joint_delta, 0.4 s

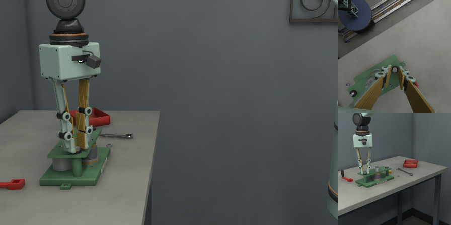R joints 44 46 90 0 44 -131, 649 -592 111, 0 0 -100, 100 -5 0, 26. Torso joints 149. Base. Camera 1315 198 440, -78 -58 -25, -60 80 0

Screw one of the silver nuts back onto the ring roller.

R500500500500500497484 B500500500
